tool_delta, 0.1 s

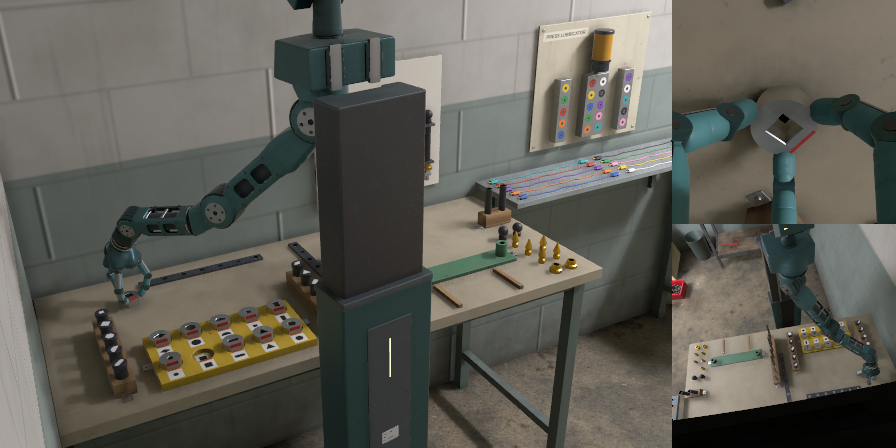R -595 959 1674, 0 100 0, 83 0 -56, 43, tips 0 -30 152, 26 15 152, -25 14 152. Base. Camera 990, -1 42 91, 100 3 0

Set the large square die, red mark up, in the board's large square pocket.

R500499497500500500486t500525489i470482482m529482482
